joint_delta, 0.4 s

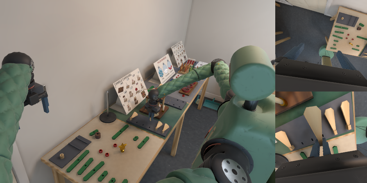R joints 87 73 -115 114 -103 64 -39, 612 -459 102, 0 2 -100, -99 13 0, 11. L joints 110 59 -92 103 104 -103 46, 741 363 575, 0 0 -100, 0 -100 0, 110. Torso joints 770. Base. Camera 129 680 1051, 41 -76 -50, -86 -51 6

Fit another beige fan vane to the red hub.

R517533530495527539636489 B500500500
